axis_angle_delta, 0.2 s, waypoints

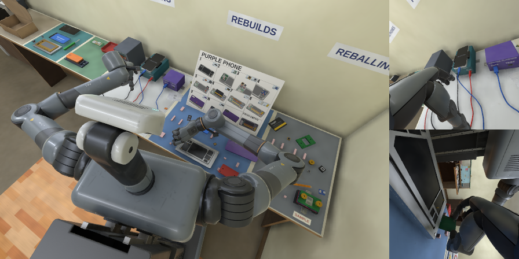R 383 60 40, 17 74 -65, -92 35 15, 14, tips 16 25 107, 26 67 109, 6 45 65, -13 42 58. L 580 359 142, -1 0 -100, -93 -37 1, 96, tips 17 13 122, 29 -106 123, 6 -107 125, -18 -107 121. Base. Camera -36 -150 843, 51 14 -85, 28 -96 1

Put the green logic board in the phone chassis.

right position: -0.3 -1.0 0.4; gripper: 1.0; thumb: 0.1 0.2 -0.1; index: 0.0 -0.4 -0.2; middle: 0.0 0.0 0.0; ring: 0.0 -0.1 0.1
left position: 0.0 0.0 0.0
base: 0.0 0.0 0.0
